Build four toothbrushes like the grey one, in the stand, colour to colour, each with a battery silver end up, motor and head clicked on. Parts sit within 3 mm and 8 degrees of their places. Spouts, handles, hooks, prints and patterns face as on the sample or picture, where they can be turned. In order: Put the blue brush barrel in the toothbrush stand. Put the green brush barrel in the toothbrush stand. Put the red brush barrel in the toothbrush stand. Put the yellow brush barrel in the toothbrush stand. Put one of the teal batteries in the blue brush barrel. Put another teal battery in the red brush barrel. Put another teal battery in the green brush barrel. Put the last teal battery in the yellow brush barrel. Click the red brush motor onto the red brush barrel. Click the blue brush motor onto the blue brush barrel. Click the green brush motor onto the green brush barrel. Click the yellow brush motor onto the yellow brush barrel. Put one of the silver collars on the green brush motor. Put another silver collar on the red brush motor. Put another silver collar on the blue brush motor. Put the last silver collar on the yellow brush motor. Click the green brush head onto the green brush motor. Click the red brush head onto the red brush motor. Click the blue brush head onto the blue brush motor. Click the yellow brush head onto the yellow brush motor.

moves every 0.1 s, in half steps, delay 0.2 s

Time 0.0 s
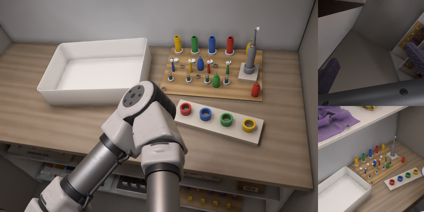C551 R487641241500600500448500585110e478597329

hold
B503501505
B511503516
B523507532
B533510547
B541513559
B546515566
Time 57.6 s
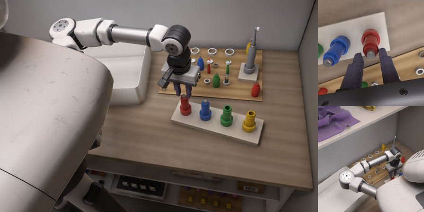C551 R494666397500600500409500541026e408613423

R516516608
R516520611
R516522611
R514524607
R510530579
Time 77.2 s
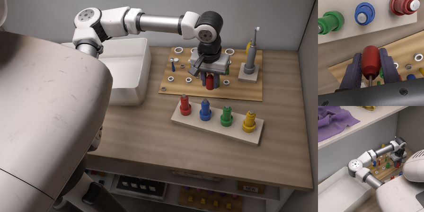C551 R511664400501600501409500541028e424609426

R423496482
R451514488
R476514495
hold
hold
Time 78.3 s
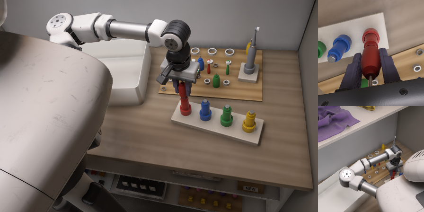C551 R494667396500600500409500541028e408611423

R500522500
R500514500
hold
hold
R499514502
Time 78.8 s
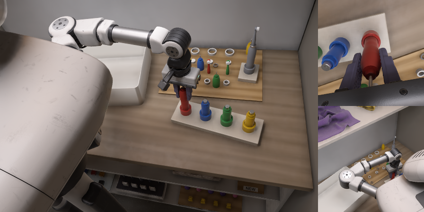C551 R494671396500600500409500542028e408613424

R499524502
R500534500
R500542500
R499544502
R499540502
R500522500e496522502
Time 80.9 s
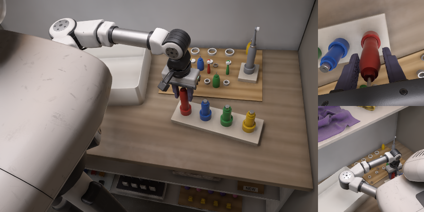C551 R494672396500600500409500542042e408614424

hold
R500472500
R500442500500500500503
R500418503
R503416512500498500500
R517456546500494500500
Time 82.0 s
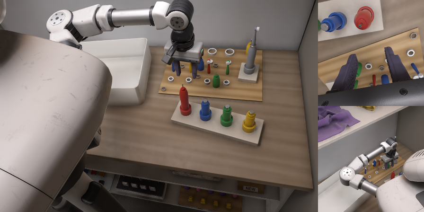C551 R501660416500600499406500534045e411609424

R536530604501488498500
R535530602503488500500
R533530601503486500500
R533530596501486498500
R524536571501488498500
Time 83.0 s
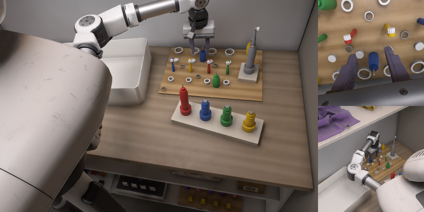C551 R513674453500600499401500517045e427616426

R505500516500506500491
R510500536500516500500
R517500551502524501500
R518502559502526501500
R516510558503526500500
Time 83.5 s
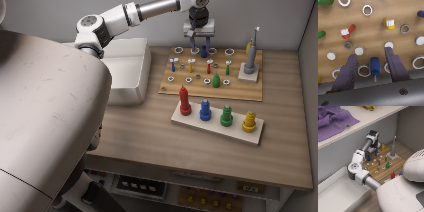C551 R515675458500600499403500524045e431616426

R515524549501522498500
R510546530501514498500
R503566512
R500570503
R500560500
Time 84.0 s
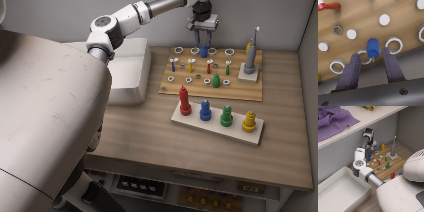C551 R518682470500600500409500542036e439621426

R500544500
R501530498
hold
R498504499
hold
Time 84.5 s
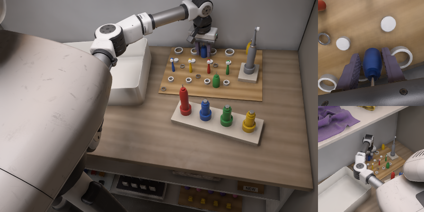C551 R518694470500600500409500542036e439626425

R500500500500500500464
hold
hold
hold
hold
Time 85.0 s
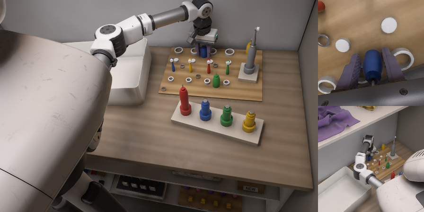C551 R518694470500600500409500542029e439626425

hold
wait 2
R500476500
R500448497
R498424483e483468502
R495418464e476466505
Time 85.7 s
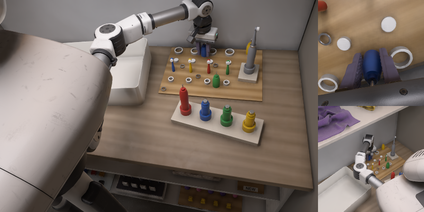C551 R518689469500600500409500542028e439623426

R493434437
R491454413
R490468401499500502500
R490474399
R491480397
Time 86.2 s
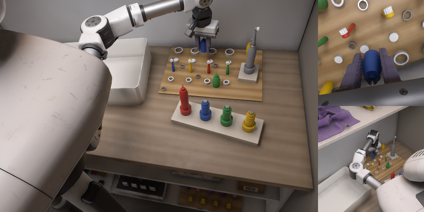C551 R516674452500600501409500542028e429616426

R491480397
R492478396
R492478396
R491480397
R491480397
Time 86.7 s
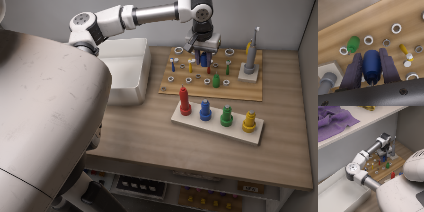C551 R514667422500600501409500542028e424612426

R491478397
R492478398
R493480401e520494500
R492482408e523496500
R494500432e521496499
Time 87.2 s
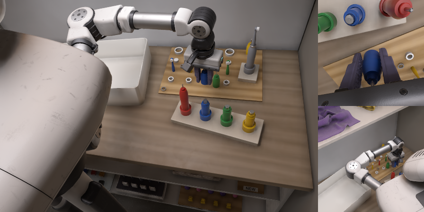C551 R512662398500600501409500542028e426608426

R497516458
R499516479497500500500
R499506494
hold
hold
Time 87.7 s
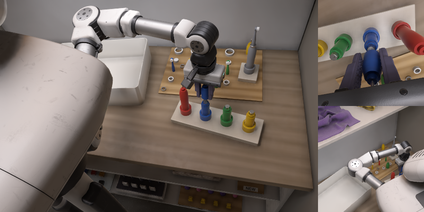C551 R511664388500600500409500541028e429609426

R496510495
R496520489
R496526492
R498526496
R500526500
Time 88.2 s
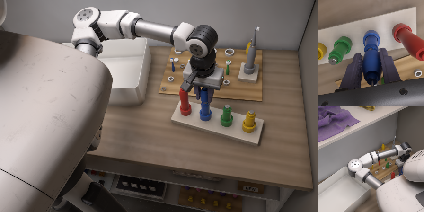C551 R510667386500600500409500542028e429610426

R500524500
R500514500
hold
R500502500
hold
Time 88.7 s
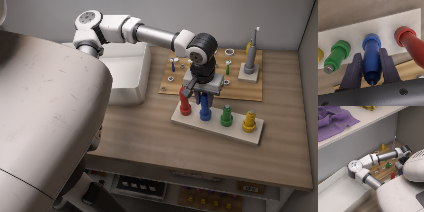C551 R510671386500600500409500541028e429612426

R500502500500500500516
hold
hold
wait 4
R504500508
R506498515500500500460
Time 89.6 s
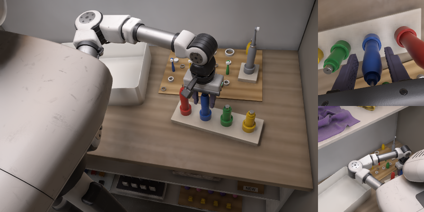C551 R510672386500600500409500541044e429612426

R504498511500500500460
R502500504500500500460
R500500500
R500500500500500500467
hold
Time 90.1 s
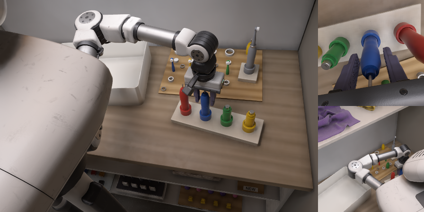C551 R511671388500600500409500541029e429612426

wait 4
R500512500
R500522500
R500534500
R500542500
R500542500
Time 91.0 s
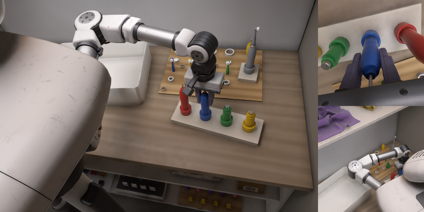C551 R511672388501600500409500541028e429613426

R500540500
R500526500
R500510500
R500498500
R500486500
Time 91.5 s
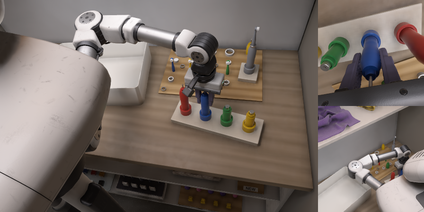C551 R511672388500600500409500541028e429612426

R500484500
hold
hold
hold
R498506499
R498512499500500500514
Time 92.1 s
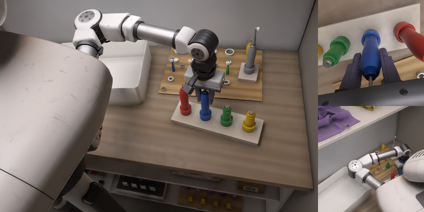C551 R511670388500600500409500541028e429611426

hold
hold
hold
hold
hold
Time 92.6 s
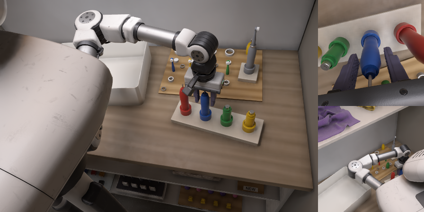C551 R511672388500600500409500541042e429612426

R500474500
R500444500502500501503
R500422503
R504420508500506500500
R511456529500518500500
R518500549500530500500
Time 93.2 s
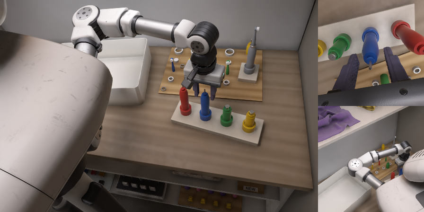C551 R511657389500600501410500543045e429605425

R522526560500536500500
R524528561500538500500
R524526561500538500500
R524526561500538500500
R524524561501538498500
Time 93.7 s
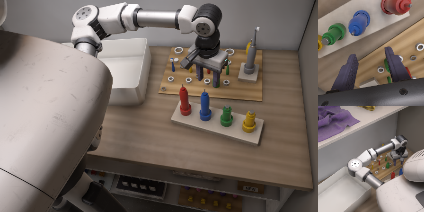C551 R517661403500600500427500569045e430610426

R524524561501538498500
R524524561503538500500
R523524558503538500500
R518522549500538500500
R514520538500536500500
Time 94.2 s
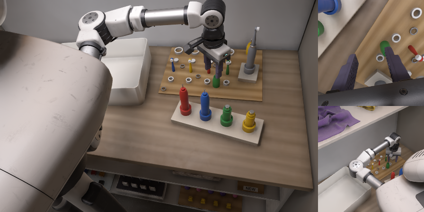C551 R523667420500600500455500589045e433614426

R511526531501528498500
R511534526501520498500
R506526515500512500500
R502510504
hold
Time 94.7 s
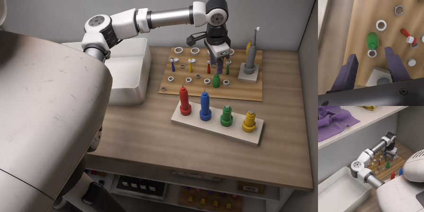C551 R526674427500600500477500597045e435618426

hold
R500520500
R500540497
R500558497
R500564500501500498500e496538499
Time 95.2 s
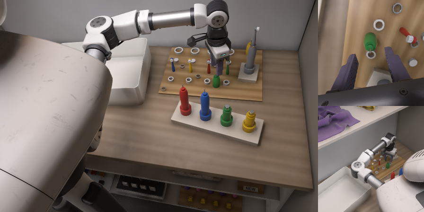C551 R526677427500600500477500597045e435620426

R500560500e501536498
R500550500e501526498
R500536500e501520498
R500524500
R500512500
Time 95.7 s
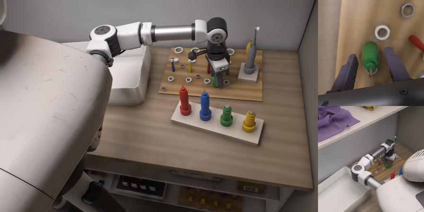C551 R526692427500600500478500597045e435628426

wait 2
R500500500500500500460
R500500500500500500460
R500500500500500500460
hold
R500500500500500500460
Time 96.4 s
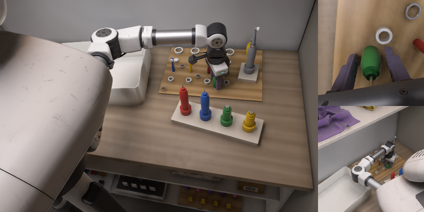C551 R526694427501600500478500597045e435629426

hold
hold
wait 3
R500472500500498500500
R501444496500494500500
R501436483500482500500
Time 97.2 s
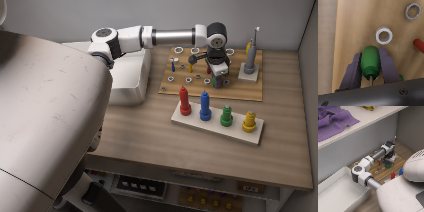C551 R526694427500600500477500597028e435628426

R501446466499472502500
R501454446499466502500
R504460430499462502500
R504460422500460500500
R504460420500462500500
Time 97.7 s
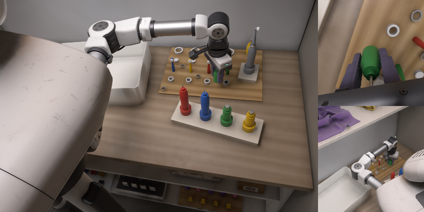C551 R526679418500600500457500590028e436621426

R504460420499462502500
R504458420497462500500e525486497
R504460420497462500500
R502460421497462500500
R504464430499462502500
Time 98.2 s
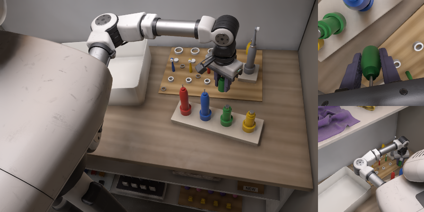C551 R527667395500600500426500567028e442615425

R504472442500462500500
R503494457500470500500
R502510468500480500500
R499512484497488500500
R501504496
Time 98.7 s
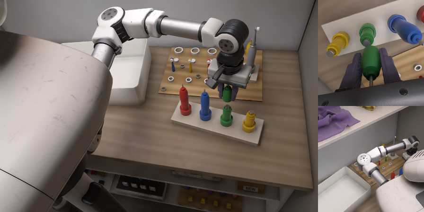C551 R528663381500600501410499544028e449611424

R500500500500500500500
hold
R500502500
R500512500
R500522500
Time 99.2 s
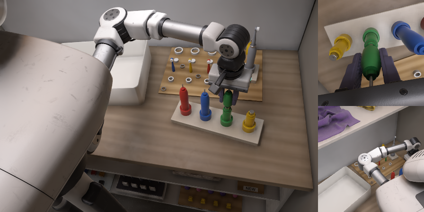C551 R528664380499600500409500541028e449612424

R500526500
R500526500
R500524500
R500522500
R500512500
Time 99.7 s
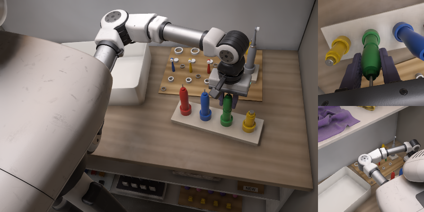C551 R528670380499600500409499541028e449615424

R500504500501500498500
hold
hold
R500512500
R500524500
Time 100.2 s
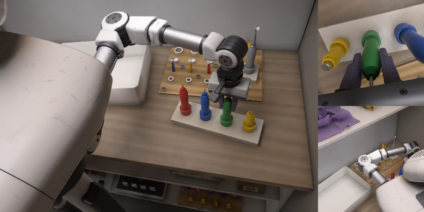C551 R528671380500600501409500541028e449615424

R500534500
R499542502
R500542500
R500540500
R500526500
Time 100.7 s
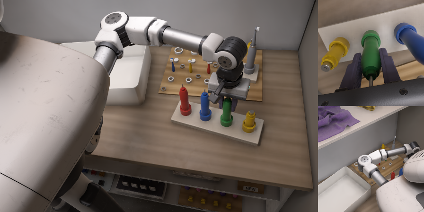C551 R528672380501600501409500541028e449615424

R500512500
R500498500
R500488500
R500486500
hold
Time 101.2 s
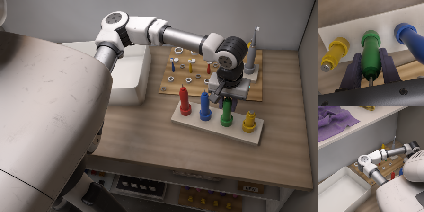C551 R528672380500600501409500541028e449615424

hold
hold
R500506500
R498510499500500500514
R498508499
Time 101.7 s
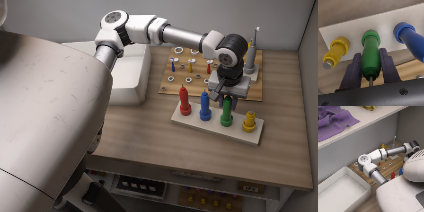C551 R528671380500600500409500541028e449614424

hold
hold
hold
hold
hold
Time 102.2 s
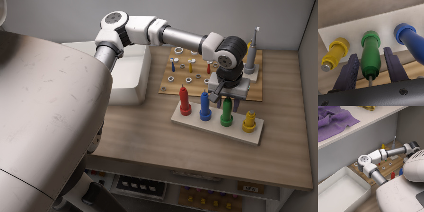C551 R528672380500600501409500541042e449615424

hold
R500474500
R500444500e501480498
R500416500
R500404503500502500500
R502410527504506498500
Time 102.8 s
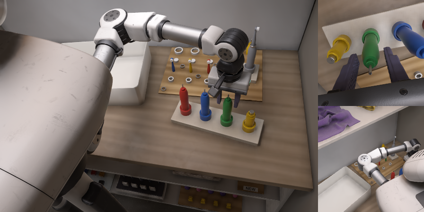C551 R528659380500600500409500541042e449611424

R503432552506508495497
R503470568512514491500
R505504572517518488500
R507528583517518488500
R506538598514516488500
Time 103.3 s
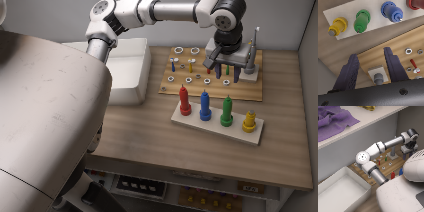C551 R529648393507599508414502550042e443604424

R507540606514516488500
R505540605514516488500
R506538603514516488500
R506538603514516488500
R508538604517516488500
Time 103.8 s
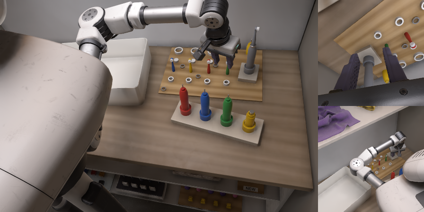C551 R530658420519597518422503563039e431611426

R510536601517518488500e469538501
R518534595517518488500
R527530586515518487500
R540526576510512490500
R553522569506506495500
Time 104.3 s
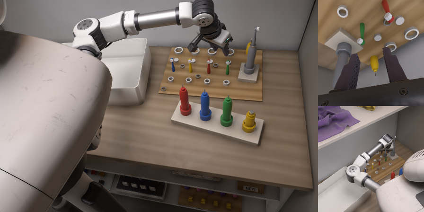C551 R535668448534590528435501576039e425620426

R566518558505504496500
R575516547
R581512539502502497500
R582508531502502497500
R575504524502502497500
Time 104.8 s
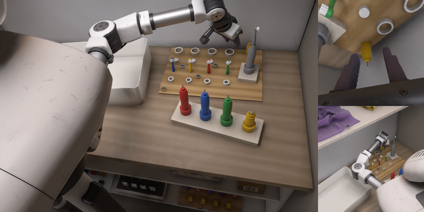C551 R551673461536589529438500578039e441623425

R561502516502502497500
R537500508
hold
hold
hold
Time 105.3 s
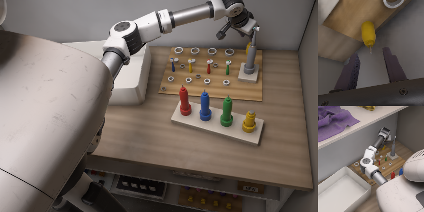C551 R563674465538588530439500579039e453623423

R505518504
R510540507
R514556508
R514562511
R513558510
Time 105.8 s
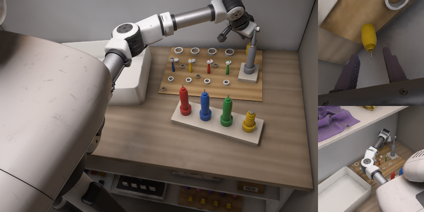C551 R565682466538588530439500579039e456626422

R510548507e515530491
R508534503
R505524504
R502512504
hold
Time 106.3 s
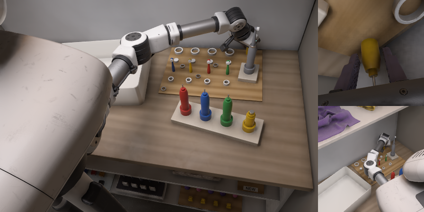C551 R567692468538588530439500579039e460633420

hold
R500500500500500500461
hold
hold
hold
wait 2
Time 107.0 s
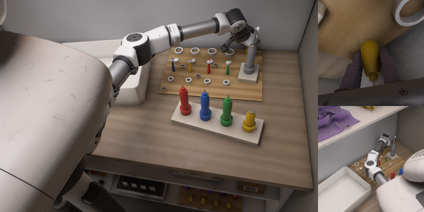C551 R567692468538587530439500579028e460633420

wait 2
R500470500
R497440498
R477416490
R452416481500498500500
R426432468498496499500
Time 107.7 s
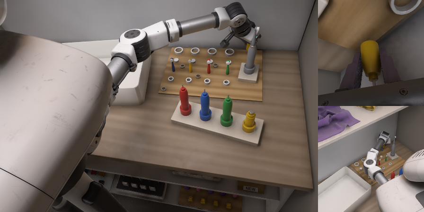C551 R565682467538587530439499579028e457628422

R410454453498494499500e397480522
R407466441500492500500e398488515
R415468430499492502500
R428468417499488502500
R441470407499482502500
